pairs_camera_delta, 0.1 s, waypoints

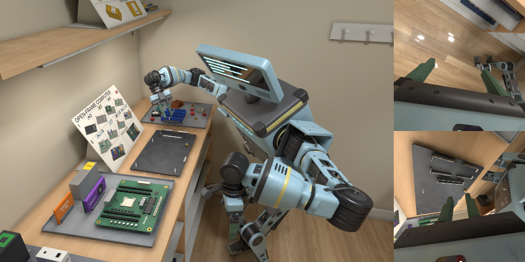R -154 -89 1460, 39 92 3, 88 -39 27, 28. L 105 284 878, -1 87 50, -5 -50 87, 110. Base. Camera 786, 2 -87 -50

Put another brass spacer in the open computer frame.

R: position x=-6 y=-12 z=+15 rotation rx=-3.0 ry=+6.0 rz=-0.3 | L: position x=+0 y=+0 z=+0 | base forward=+0 left=+0 turn_left=+0.0
